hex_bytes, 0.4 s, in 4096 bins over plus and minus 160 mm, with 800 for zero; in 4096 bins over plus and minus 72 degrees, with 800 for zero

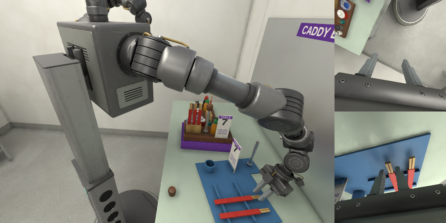R 388 642 398, -42 91 -6, 12 0 -99, 25. L -134 223 1042, 0 100 0, -97 0 -22, 60. Base. Camera 1507, 0 51 86, 100 0 0

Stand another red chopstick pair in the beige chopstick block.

8557F78AA7FE8007FCC5C80080080080080080074D800800800
